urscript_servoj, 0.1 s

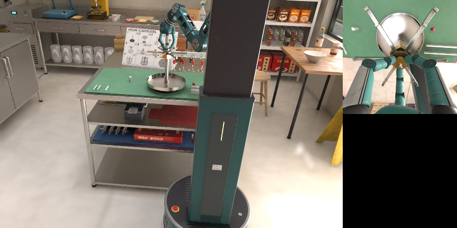R joints -37 26 102 17 -90 159, 438 310 1076, 0 0 -100, -45 -89 0, 24, tips 0 -19 152, 18 10 152, -18 10 152. Torso joints 835. Base. Camera -1245 185 1558, 87 4 -49, 7 -100 4
servoj([-0.6450, 0.4473, 1.7726, 0.2898, -1.5739, 2.7787])
rq_move(213)
set_thumb([0.000, -0.019, 0.152])
set_index([0.018, 0.010, 0.152])
set_middle([-0.018, 0.010, 0.152])
set_torso([0.835])
set_base([0.000, 0.000, 0.0000])

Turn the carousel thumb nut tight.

servoj([-0.6718, 0.4359, 1.7948, 0.1668, -1.5493, 2.9356])
rq_move(239)
set_thumb([0.000, -0.010, 0.148])
set_index([0.006, 0.003, 0.146])
set_middle([-0.006, 0.003, 0.146])
set_base([0.000, 0.000, -0.0005])
